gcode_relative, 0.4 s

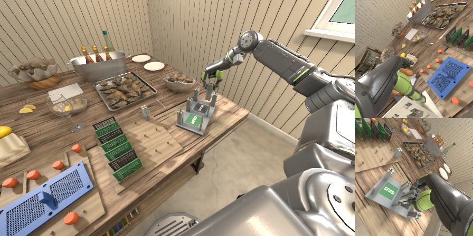R 515 -404 221, 0 -2 -100, 78 63 -1, 20, tips 15 29 124, 24 65 125, 6 63 125, -10 42 56, -22 41 52. L 353 412 324, 1 -1 -100, -100 0 -1, 96, tips 15 12 123, 21 -106 124, 4 -106 125, -13 -107 122, -28 -104 102. Base. Camera 94 -35 547, 64 -30 -71, -42 -91 0

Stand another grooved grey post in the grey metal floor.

T1 G91 G1 X-3.4 Y-11.7 Z-7.8 A-0.1 B0.1 C0.5 S5.7
